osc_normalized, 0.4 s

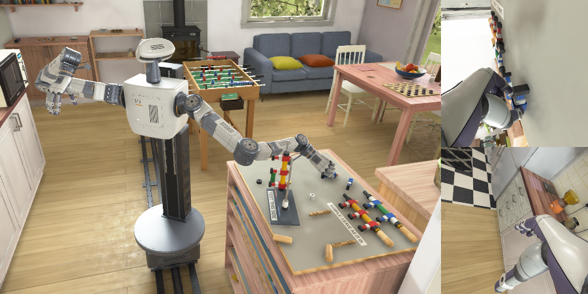R 360 -270 355, 0 0 -100, 100 0 0, 96, tips 15 -12 123, 21 106 124, 4 106 125, -13 107 122, -28 104 102. L -34 900 31, -39 69 -61, -86 -50 -2, 4, tips 15 -33 124, 16 -60 125, 7 -44 68, -10 -41 61, -21 -40 55. Base. Camera 1413 811 932, -82 -28 -49, -33 94 2

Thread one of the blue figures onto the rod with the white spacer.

[0.000, 0.000, 0.000, 0.000, 0.000, 0.000, -1.00, 0.000, 0.000, 0.000, 0.000, 0.000, 0.000, 0.000, 0.000, 0.000, 0.000, 0.000, 0.000, 0.000, 0.000, 0.000, 0.044, -0.026, 0.210, -0.002, -0.006, -0.008, 1.00, 0.000, 0.000, 0.000, 0.000, 0.000, 0.000, 0.001, -0.001, -0.021, 0.001, -0.006, -0.019, -0.004, 0.002, -0.016, 0.000, 0.000, 0.000]
